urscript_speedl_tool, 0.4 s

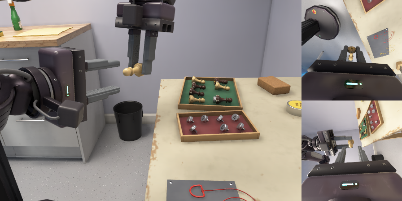R -78 144 411, 61 16 78, -10 99 -12, 38. L -30 148 473, -15 97 -19, 79 0 -62, 26. Camera 350, -2 43 90, 100 5 0

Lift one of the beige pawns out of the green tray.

speedl(in_tool([0.000, -0.008, 0.095, 0.00, 0.02, 0.01]), a=5) # right
rq_move(168) # right
speedl(in_tool([0.000, 0.000, 0.000, 0.00, 0.00, 0.00]), a=5) # left
rq_move(255) # left
